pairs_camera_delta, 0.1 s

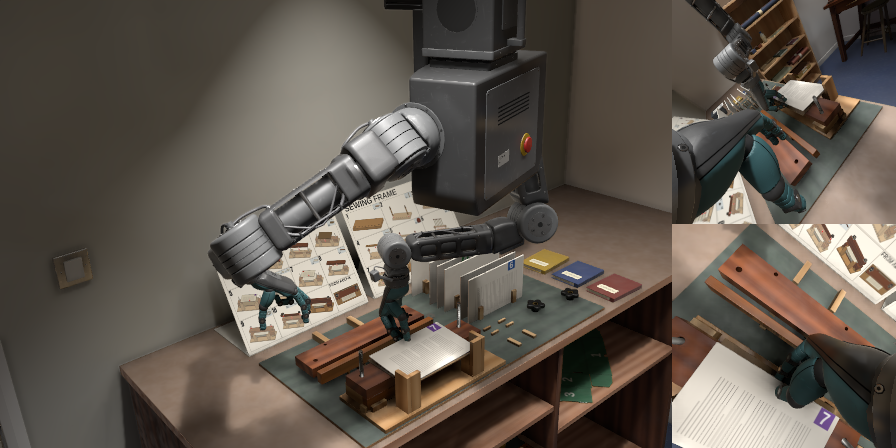R 170 280 1773, 44 88 -19, -41 38 83, 2, tips 15 40 123, 24 57 126, 7 56 127, -11 43 56. L -122 228 1693, 6 92 39, -95 17 -25, 86, tips 15 4 124, 24 -97 125, 6 -97 125, -10 -40 66. Base. Camera 1059, -6 -92 -39

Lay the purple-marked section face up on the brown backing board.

R: position x=+0 y=+0 z=+0 rotation rx=+0.3 ry=-0.1 rz=+0.4 grip=+4 thumb thumb_x=-1 thumb_y=-3 thumb_z=+0 index index_x=+0 index_y=+2 index_z=+0 middle middle_x=-1 middle_y=+3 middle_z=+0 ring ring_x=+0 ring_y=+0 ring_z=+0 | L: position x=+0 y=+0 z=+0 thumb thumb_x=+0 thumb_y=+0 thumb_z=+0 index index_x=+0 index_y=+0 index_z=+0 middle middle_x=-1 middle_y=+0 middle_z=+0 ring ring_x=+0 ring_y=+0 ring_z=+0 | base forward=+0 left=+0 turn_left=+0.0
